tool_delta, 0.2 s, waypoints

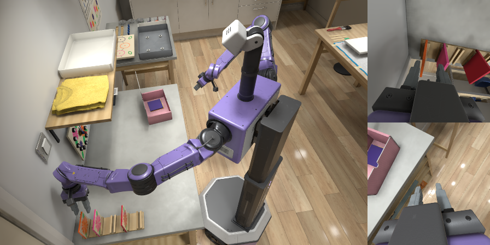R 33 1027 1232, -44 82 37, 64 0 77, 34. L -502 1025 432, 6 94 -34, 99 -1 15, 40. Base. Camera 1150, -4 74 67, 100 6 0

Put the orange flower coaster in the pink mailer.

R500501500 L485486499501499500500 B500500500
